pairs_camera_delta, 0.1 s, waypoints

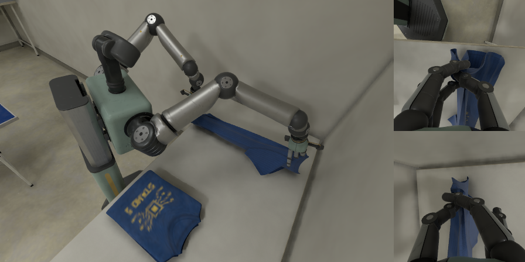R 492 102 952, 40 50 77, -45 84 -31, 0, tips 0 -5 143, 23 -20 135, 0 13 147, -23 77 145. L -16 -109 1183, -6 67 74, 58 -58 57, 0, tips 0 -3 140, 23 10 139, 0 -20 148, -23 5 143. Base. Camera 942, 7 -67 -74

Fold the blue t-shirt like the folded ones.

R: position x=+7 y=-22 z=-1 rotation rx=+0.4 ry=+0.0 rz=-0.2 grip=-1 thumb thumb_x=+0 thumb_y=+26 thumb_z=-18 index index_x=+0 index_y=+0 index_z=+0 middle middle_x=+0 middle_y=-28 middle_z=-14 ring ring_x=+0 ring_y=+1 ring_z=-1 | L: position x=+4 y=-12 z=+0 rotation rx=+0.1 ry=+0.0 rz=-0.2 thumb thumb_x=+0 thumb_y=-19 thumb_z=-15 index index_x=+0 index_y=+0 index_z=-1 middle middle_x=+0 middle_y=+24 middle_z=-9 ring ring_x=+0 ring_y=+8 ring_z=-4 | base forward=+0 left=+0 turn_left=+0.0
